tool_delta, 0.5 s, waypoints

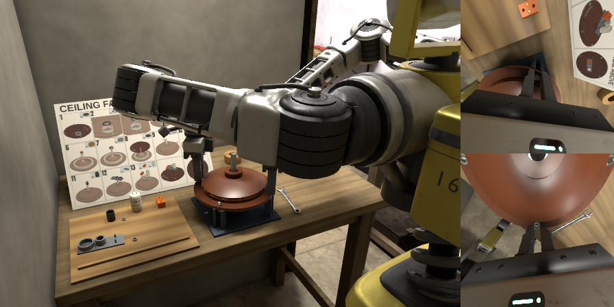R 101 452 755, 0 100 0, 14 0 99, 13. L -91 452 829, 0 100 0, 14 0 99, 13. Base. Camera 542, 0 42 91, 100 1 0

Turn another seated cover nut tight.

R501499500500500538494 L500502501500501538494 B500500500
